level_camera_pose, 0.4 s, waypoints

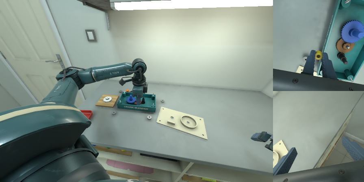R 421 290 114, 57 70 43, 59 1 -81, 110. L 13 346 407, 1 100 1, 16 -1 99, 17. Base. Head 39 34. Camera 444, 0 56 83, 100 0 0
R605573279557570543559501419110 L503587352501600501516499599017 B500500500 E500500

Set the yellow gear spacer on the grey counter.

L504603344501600500516500599000 E499500
